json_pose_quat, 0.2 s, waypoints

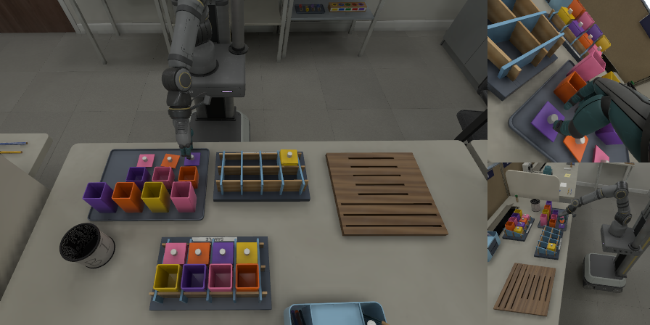R 545 15 53, 0 0 -100, 100 0 0, 13, tips 13 21 104, 12 58 106, 6 37 62. Base. Camera 1009 188 694, -55 -1 -83, 0 100 -1
{"arm": {"position": [0.545, 0.015, 0.053], "rotation": [0.001, -0.706, -0.708, 0.002], "gripper": 0.013, "thumb": [0.013, 0.021, 0.104], "index": [0.012, 0.058, 0.106], "middle": [0.006, 0.037, 0.062]}, "base": [0.000, 0.000, 0.000]}

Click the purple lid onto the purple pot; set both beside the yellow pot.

{"arm": {"position": [0.544, 0.015, 0.027], "rotation": [-0.002, -0.710, -0.705, 0.001], "gripper": 0.014, "middle": [0.005, 0.037, 0.062]}, "base": [0.000, -0.001, 0.000]}
